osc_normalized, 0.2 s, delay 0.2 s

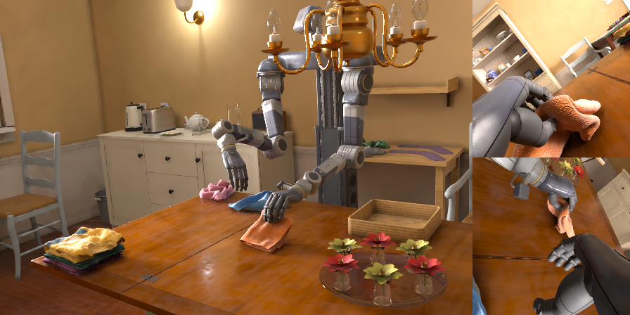R 514 -82 894, 0 0 -100, 50 87 0, 60, tips 15 9 124, 21 84 125, 4 85 126, -13 85 122, -28 87 109. L 647 154 830, 66 -4 -75, -75 4 -66, 3, tips 13 -45 121, 26 -61 125, 4 -65 126, -13 -59 123, -28 -58 109. Base. Camera 1897 1068 1362, -75 -63 -19, -63 77 -7

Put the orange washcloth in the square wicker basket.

[0.000, 0.000, 0.000, 0.000, 0.000, 0.000, -0.26, 0.000, 0.000, 0.000, 0.000, 0.000, 0.000, 0.000, 0.000, 0.000, 0.000, 0.000, 0.000, 0.000, 0.000, 0.000, -0.091, 0.007, -0.038, 0.010, -0.009, 0.007, 1.00, 0.000, 0.000, 0.000, 0.000, 0.000, 0.000, 0.000, 0.000, 0.000, 0.000, 0.000, 0.000, 0.000, 0.000, 0.000, 0.000, 0.000, 0.000]
